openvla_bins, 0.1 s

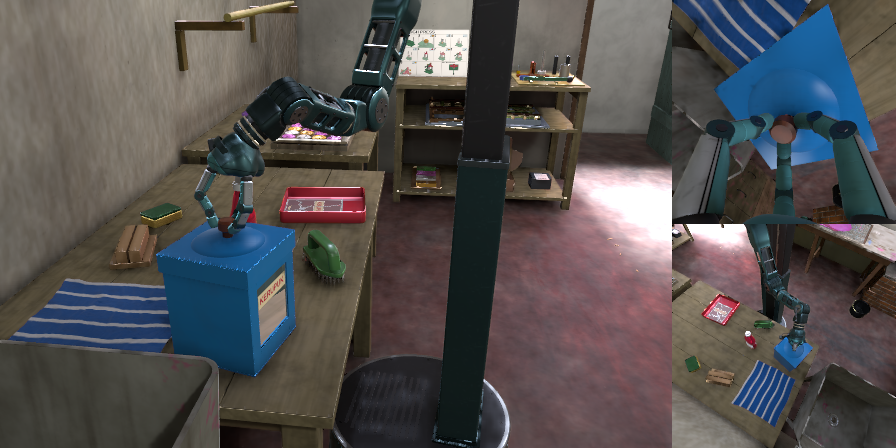R -196 -3 1038, -19 95 25, 97 14 21, 27, tips 0 -22 152, 19 11 152, -19 11 152. Base. Camera 1431, -1 -92 -40

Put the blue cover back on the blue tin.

128 129 128 128 128 128 22 128 128 128 128 128 128 128 128 128 128 128 128
